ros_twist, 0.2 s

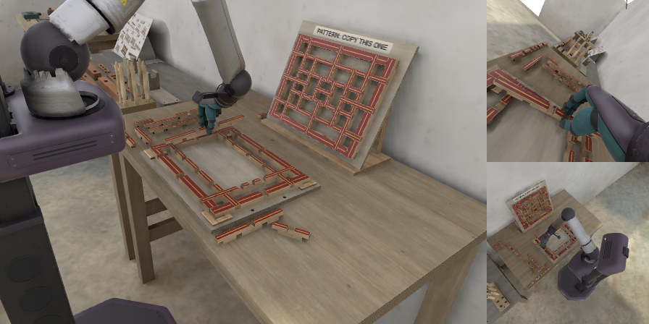R 467 157 886, 1 16 -99, 1 99 17, 9, tips 15 33 126, 24 56 126, 7 58 125, -10 41 57, -21 41 52. Base. Camera -53 -769 1377, 50 70 -50, 82 -57 3

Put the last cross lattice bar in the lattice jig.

twist: {linear: {x: -0.079, y: -0.073, z: -0.032}, angular: {x: 0.13, y: 0.00, z: -0.02}}
gripper: {position: 0.000}
thumb: {thumb_x: 0.000, thumb_y: 0.000, thumb_z: 0.000}
index: {index_x: 0.000, index_y: 0.000, index_z: 0.000}
middle: {middle_x: 0.000, middle_y: 0.000, middle_z: 0.000}
ring: {ring_x: 0.000, ring_y: 0.000, ring_z: 0.000}
little: {little_x: 0.000, little_y: 0.000, little_z: 0.000}
cmd_vel: {linear: {x: 0.000, y: 0.000}, angular: {z: 0.00}}
